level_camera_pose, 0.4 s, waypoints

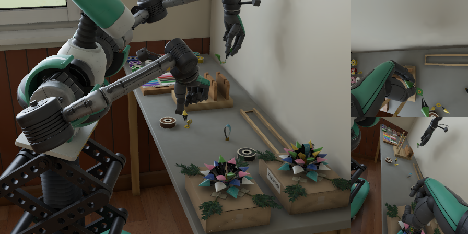R 23 520 1176, -7 99 9, 36 -6 93, 13, tips 17 27 106, 17 66 108, 6 44 74, -10 40 66, -22 39 59. L 196 531 1731, -36 84 -40, -55 -54 -64, 8, tips 15 -35 125, 24 -57 126, 6 -59 126, -10 -40 64, -21 -39 58. Base. Camera 774, 0 42 91, 100 0 0
R506630544493599509536494593013t500500500i500500500m500500500r500500500l500500500 L549633683464584460445446436008t500500500i500500500m500500500r500500500l500500500 B500500500

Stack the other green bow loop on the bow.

L554634647454584470430446454000t500497499i499502500m500502499l501500501
